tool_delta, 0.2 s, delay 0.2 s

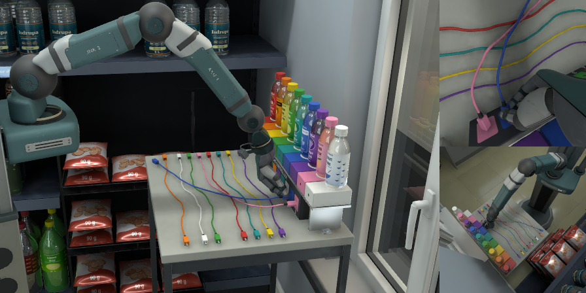R 193 708 1337, 66 60 -46, -20 72 66, 0, tips 20 38 123, 16 59 126, 7 45 62. Base. Camera 752, 1 39 92, 100 -1 0

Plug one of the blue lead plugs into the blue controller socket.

R501500498501499501501t500498500i500502500m500500500 B500500500
